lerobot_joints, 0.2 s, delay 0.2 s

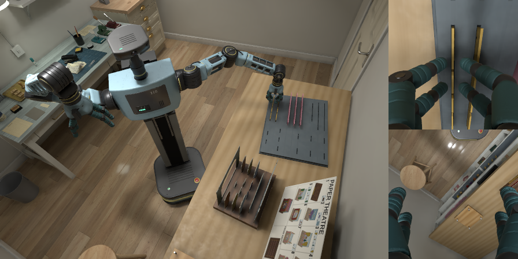R joints -21 147 64 80 -37 115 136, 367 -184 570, 0 0 -100, 0 100 0, 112, tips 19 -66 131, 19 66 131, -19 66 131, -19 -66 131. L joints 101 125 -118 64 -87 70 -3, 60 738 55, 0 0 -100, 55 84 0, 14, tips 19 15 131, 19 -15 131, -19 -15 131, -19 15 131. Torso joints 769. Base. Camera 968 117 1162, -61 5 -79, 25 96 -13
{"right_j1.pos": -21.1, "right_j2.pos": 146.7, "right_j3.pos": 64.0, "right_j4.pos": 80.3, "right_j5.pos": -37.2, "right_j6.pos": 115.3, "right_j7.pos": 135.9, "right_grip.pos": 100, "right_thumb_x.pos": 18.6, "right_thumb_y.pos": -65.9, "right_thumb_z.pos": 131.2, "right_index_x.pos": 18.6, "right_index_y.pos": 65.7, "right_index_z.pos": 131.2, "right_middle_x.pos": -18.6, "right_middle_y.pos": 65.7, "right_middle_z.pos": 131.2, "right_ring_x.pos": -18.6, "right_ring_y.pos": -65.7, "right_ring_z.pos": 131.2, "left_j1.pos": 101.0, "left_j2.pos": 124.9, "left_j3.pos": -118.2, "left_j4.pos": 64.2, "left_j5.pos": -87.3, "left_j6.pos": 69.9, "left_j7.pos": -2.8, "left_grip.pos": 12, "left_thumb_x.pos": 18.6, "left_thumb_y.pos": 15.2, "left_thumb_z.pos": 131.2, "left_index_x.pos": 18.6, "left_index_y.pos": -14.8, "left_index_z.pos": 131.0, "left_middle_x.pos": -18.6, "left_middle_y.pos": -14.9, "left_middle_z.pos": 130.8, "left_ring_x.pos": -18.6, "left_ring_y.pos": 15.1, "left_ring_z.pos": 131.0, "t1.pos": 769.4, "forward.pos": 0.0, "left.pos": 0.0, "turn_left.pos": 0.0}

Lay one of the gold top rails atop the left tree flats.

{"right_j1.pos": -21.1, "right_j2.pos": 146.7, "right_j3.pos": 64.0, "right_j4.pos": 80.3, "right_j5.pos": -37.2, "right_j6.pos": 115.3, "right_j7.pos": 135.9, "right_grip.pos": 100, "right_thumb_x.pos": 18.6, "right_thumb_y.pos": -65.8, "right_thumb_z.pos": 131.2, "right_index_x.pos": 18.6, "right_index_y.pos": 65.7, "right_index_z.pos": 131.2, "right_middle_x.pos": -18.6, "right_middle_y.pos": 65.7, "right_middle_z.pos": 131.2, "right_ring_x.pos": -18.6, "right_ring_y.pos": -65.7, "right_ring_z.pos": 131.2, "left_j1.pos": 100.8, "left_j2.pos": 125.0, "left_j3.pos": -118.1, "left_j4.pos": 64.8, "left_j5.pos": -87.4, "left_j6.pos": 69.8, "left_j7.pos": -2.4, "left_grip.pos": 13, "left_thumb_x.pos": 18.6, "left_thumb_y.pos": 14.8, "left_thumb_z.pos": 130.8, "left_index_x.pos": 18.6, "left_index_y.pos": -15.5, "left_index_z.pos": 131.2, "left_middle_x.pos": -18.6, "left_middle_y.pos": -15.6, "left_middle_z.pos": 131.1, "left_ring_x.pos": -18.6, "left_ring_y.pos": 15.2, "left_ring_z.pos": 131.3, "t1.pos": 769.4, "forward.pos": -0.1, "left.pos": 0.2, "turn_left.pos": 0.0}
